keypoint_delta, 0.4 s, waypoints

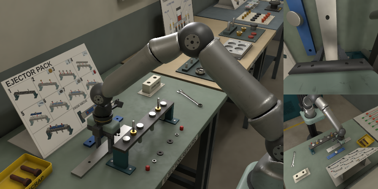R -125 782 960, 0 100 0, 86 0 -52, 44. Camera 795, 1 50 86, 100 -1 0

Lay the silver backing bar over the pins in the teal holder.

R562375524508499496491499506
